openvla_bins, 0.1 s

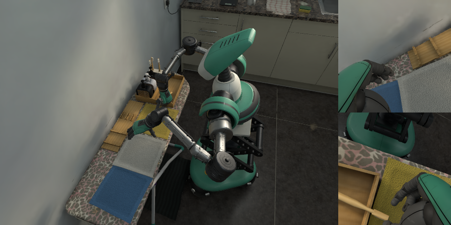R -42 -80 1455, -41 27 87, 66 74 8, 16, tips 15 25 124, 15 68 126, 7 44 74, -10 40 66, -22 39 59. L -134 113 1104, 4 64 76, 99 7 -12, 96, tips 15 12 123, 21 -106 124, 4 -107 125, -13 -107 122, -28 -105 102. Base. Camera 1903, -5 -65 -76

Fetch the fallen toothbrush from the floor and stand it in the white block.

126 129 130 127 131 125 35 128 129 128 128 127 128 128 128 128 128 128 128 128 128 128 128 128 128 128 128 128 255 128 128 128 128 128 128 128 128 128 128 128 128 128 128 128 128 128 128
